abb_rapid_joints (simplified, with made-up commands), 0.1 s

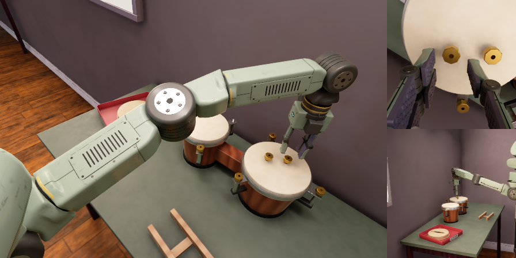R joints 38 108 101 37 70 98 -74, 606 -569 225, 0 0 -100, 0 100 0, 38. Torso joints 620. Base. Camera 122 -303 697, 74 4 -68, 12 -99 7
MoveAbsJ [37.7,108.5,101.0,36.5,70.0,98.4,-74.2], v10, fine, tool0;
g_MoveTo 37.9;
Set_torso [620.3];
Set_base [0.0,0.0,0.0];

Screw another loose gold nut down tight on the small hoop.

MoveAbsJ [37.4,108.2,101.8,37.9,69.8,97.4,-84.4], v60, fine, tool0;
g_MoveTo 33.6;
Set_base [-0.2,0.0,0.0];
